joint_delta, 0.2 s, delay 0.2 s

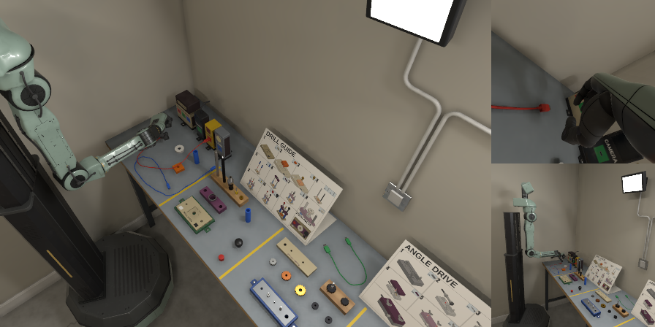R joints -34 -7 94 48 -39 -81, 434 370 65, 41 31 -86, 7 93 37, 17, tips 22 31 129, 23 81 130, 8 52 89, -13 48 79. Torso joints 825. Base. Camera 510 -985 1379, 15 62 -77, 97 -23 0

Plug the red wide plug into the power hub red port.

R511544454559345237501t500500500i500500500m500500500r500500500
